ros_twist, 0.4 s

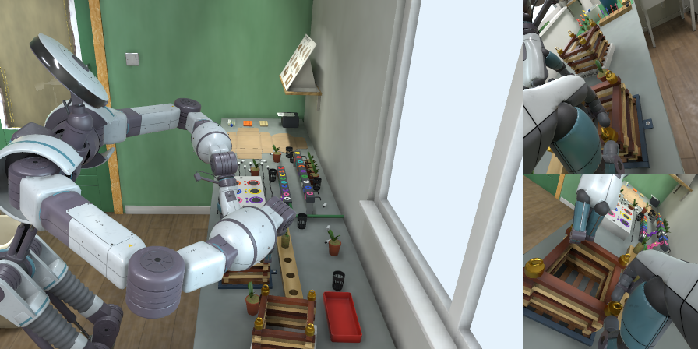R 700 -67 117, 1 0 -100, 4 100 0, 13, tips 24 34 133, 26 82 135, 9 54 89. L 569 62 118, -1 1 -100, -36 93 1, 14, tips 25 -34 133, 26 -82 135, 9 -55 88. Base. Camera 602 -1278 976, 5 91 -42, 100 -4 3

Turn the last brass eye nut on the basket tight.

right_twist: {linear: {x: -0.005, y: 0.005, z: -0.001}, angular: {x: -0.01, y: 0.01, z: 1.61}}
right_gripper: {position: 0.013}
right_thumb: {thumb_x: 0.000, thumb_y: 0.000, thumb_z: 0.000}
right_index: {index_x: 0.000, index_y: 0.000, index_z: 0.000}
right_middle: {middle_x: 0.000, middle_y: 0.001, middle_z: 0.003}
left_twist: {linear: {x: -0.002, y: 0.002, z: -0.001}, angular: {x: 0.00, y: -0.02, z: 1.28}}
left_gripper: {position: 0.013}
left_thumb: {thumb_x: 0.000, thumb_y: 0.000, thumb_z: 0.000}
left_index: {index_x: 0.000, index_y: 0.000, index_z: 0.000}
left_middle: {middle_x: 0.000, middle_y: 0.002, middle_z: 0.002}
cmd_vel: {linear: {x: 0.000, y: 0.000}, angular: {z: 0.000}}
